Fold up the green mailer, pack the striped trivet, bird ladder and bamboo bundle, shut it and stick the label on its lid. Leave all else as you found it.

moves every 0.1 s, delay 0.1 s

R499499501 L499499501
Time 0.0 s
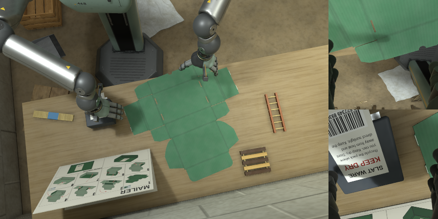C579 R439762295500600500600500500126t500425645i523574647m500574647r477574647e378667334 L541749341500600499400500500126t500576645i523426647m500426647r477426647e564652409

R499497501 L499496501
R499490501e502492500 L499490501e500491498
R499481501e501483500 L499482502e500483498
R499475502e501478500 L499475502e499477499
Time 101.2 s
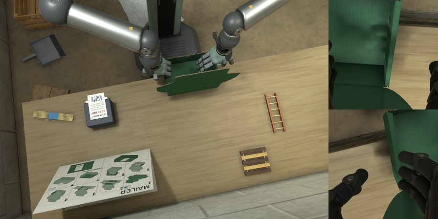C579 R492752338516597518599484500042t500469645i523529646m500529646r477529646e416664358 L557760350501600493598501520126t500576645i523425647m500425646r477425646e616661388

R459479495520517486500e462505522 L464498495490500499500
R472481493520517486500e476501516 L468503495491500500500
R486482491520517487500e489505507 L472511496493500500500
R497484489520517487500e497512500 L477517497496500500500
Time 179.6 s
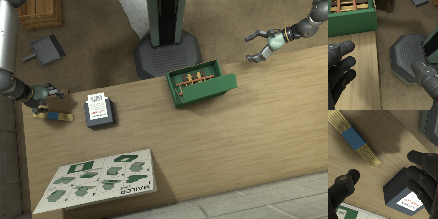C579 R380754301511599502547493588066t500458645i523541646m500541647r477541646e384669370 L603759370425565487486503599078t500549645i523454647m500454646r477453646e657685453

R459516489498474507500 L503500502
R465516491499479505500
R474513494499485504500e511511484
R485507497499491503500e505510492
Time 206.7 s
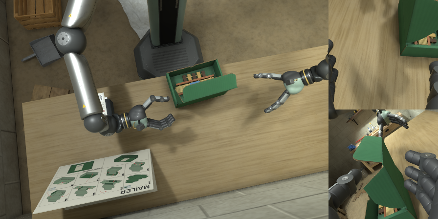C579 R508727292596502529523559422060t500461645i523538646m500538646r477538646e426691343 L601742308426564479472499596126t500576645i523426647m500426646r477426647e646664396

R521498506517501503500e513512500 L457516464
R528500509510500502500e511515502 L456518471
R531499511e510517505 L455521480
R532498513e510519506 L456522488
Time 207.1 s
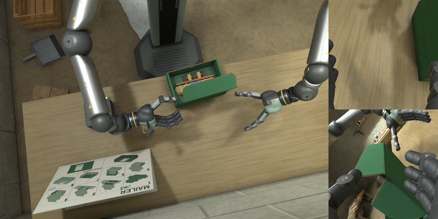C579 R518727294596500529520574436060t500461645i523538646m500538646r477538646e429698344 L582750293426564479472499596126t500576645i523426647m500426646r477426647e634671382

R529499515e509518507 L457522493
R516502519498500499500 L458523496
R502504524495500498500 L457523497
R493504529489501497500 L457523497
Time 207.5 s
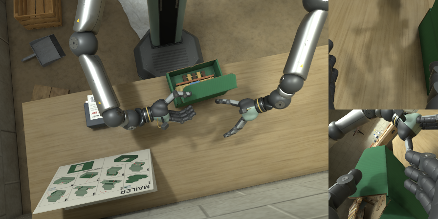C579 R528728301596500530520573434060t500461645i523538646m500538646r477538646e428706350 L564761289426564478471499596126t500576645i523426647m500426646r477426647e625679375

R490502533483500495500 L457523496
R489503534479499495500 L460522497e470515486
R491504534477499495500 L465521500e473513488
R491506533477499496500 L476517504e482513494
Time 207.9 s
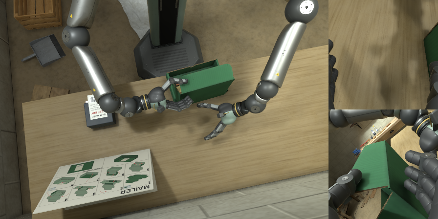C579 R523730314596501529524551418060t500460645i523538646m500538646r477538646e416712362 L546771287426564478472500596126t500576645i523426647m500426646r477426647e613686370

R492508532477499497500 L487512508
R493510530477498499500 L493507508
R493513528477498502500 L496505508
R494516526477497503500 L499503505
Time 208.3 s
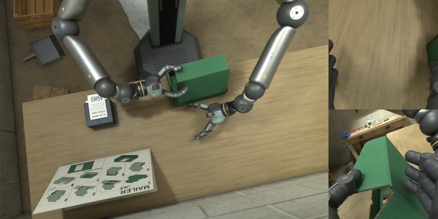C579 R520734327595509529527519406060t500460645i523538646m500538646r477538646e406712370 L540776289426564478471500596126t500576645i523426647m500426646r477426647e612689371

R494517525477496503500
R495520524477496503500
R496521522477495503500
R499519514478495500500r500496500
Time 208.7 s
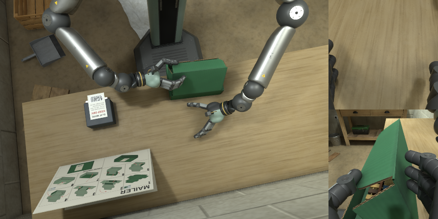C579 R517742337593522528531486406060t500460645i523538646m500538646r477542647e399709374 L539777289426564478471500596126t500576645i523426647m500426646r477426647e612690371

R501519508479494498500
R503520501483494498500t500503499i500499500m500497500r500497500
R504519497487495499500t500508499i500495500m500493500r500497500
R504516495492497500500t500513498i500489499m500490499r500495500
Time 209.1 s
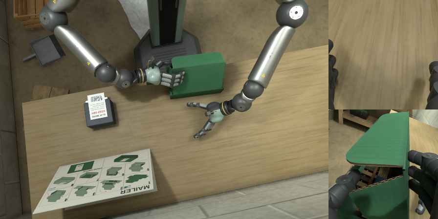C579 R517749338592527527537458417064t500460645i523541647m500542646r477543647e400709373 L539777290426564478471500596126t500576645i523426647m500426646r477426647e612690371

R503512496496498501500t500516498i500485499m500487499r500493500
R501508498498499502500t500513498i500484498
Rt500505500i500491500m500492500r500497500
Rt500499501i500494500m500496500r500501500
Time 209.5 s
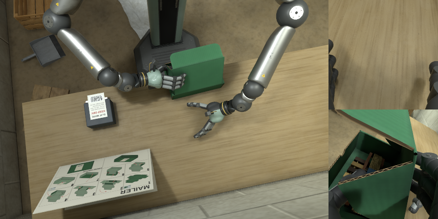C579 R518752336592528527538452421050t500470643i523538646m500537646r477538647e402710372 L540777290426564478471500596126t500576645i523426647m500426646r477426647e612690371

Rt500496501i500496500m500498500r500503500
Rt500494501i500497500m500498500r500504500
R501504500501499502500m500499500r500502500
R502507499t500496501i500497500
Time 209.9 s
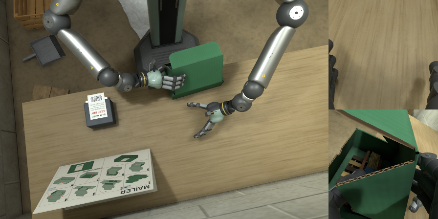C579 R518753336592529527539452421056t500465645i523539647m500539647r477541647e402710372 L540777290426564478471500596126t500576645i523426647m500426646r477426647e612690371

R502509499500500503500t500497500i500497500r500501500
R502511500498499504500i500498500m500499500
R501512503496498503500t500498500
R500512506495498501500
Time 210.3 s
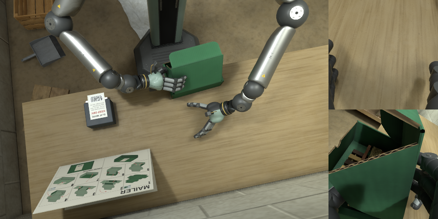C579 R519758336590533527541450424061t500462645i523542647m500540647r477542647e404710370 L540777289426564478471500596126t500576645i523426647m500426646r477426647e612690371

R500510507495498500500t500501500i500495500
R500508507496498500500t500504500i500492500m500495500r500498500
Rt500508499i500490499m500493500r500496500
Rt500508499i500488499m500492500
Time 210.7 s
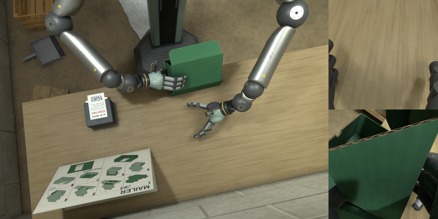C579 R519760337590534527542445427058t500465645i523544647m500541647r477540647e403711371 L539777290426564478471500596126t500576645i523426647m500426646r477426647e612690371

Rt500505499i500489499m500492499
Rt500500499i500490500m500494500r500500499
Rt500497501i500492500m500496500r500502500 L503499502t500501499i500498499m500498499r500499499
Rr500503500 L513498505t500505497i500495497m500495497r500495497
Rt500497501 L527497509499501501500t500508495i500492495m500492495r500492495
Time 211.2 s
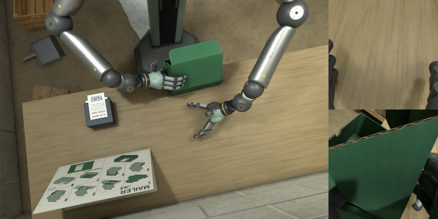C579 R519760337590533527542445427059t500465644i523544647m500541647r477540646e403711371 L540777290426564478471500596126t500576645i523425646m500425646r477425646e614689371

Rt500498500i500492500m500496500 L541497513499501503500t500511493i500490493m500490493r500489493
Rt500499500m500495500 L552497517499501504500t500512492i500488492m500488492r500488492
Rt500502500i500491500r500499500 L556496519499501504500t500513491i500488492m500488492r500488492
Rt500505499i500490499m500494499r500498500 L555496518499501503500t500513490i500487492m500487492r500487492
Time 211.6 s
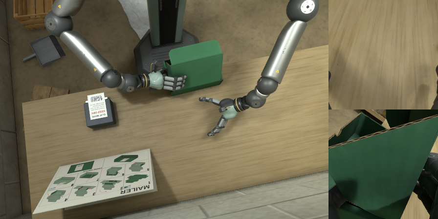C579 R519760337590534527542446427061t500463645i523544647m500541647r477541647e403711371 L559776296424561478472500596126t500587638i523413639m500413638r477413639e626688380

Rt500506499i500489499m500493499r500497500 L554497519499502504500t500513489i500487492m500487492r500487492e519494515
Rt500504499i500490499r500498500 L552497523499502504500t500510491i500490493m500490493r500490493
Rt500501500i500492500m500496500r500500499 L544497531499501505500
Rt500498500r500501500 L535499540499500506500
